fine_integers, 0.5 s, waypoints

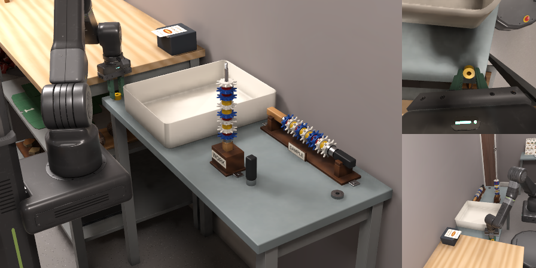R 375 442 19, 0 0 -100, -99 -15 0, 27. Base. Camera -380 -1478 979, 43 76 -49, 86 -51 -4
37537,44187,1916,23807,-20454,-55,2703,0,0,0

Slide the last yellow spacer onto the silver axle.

39448,35898,13468,23835,-20476,40,1898,5,4,-1
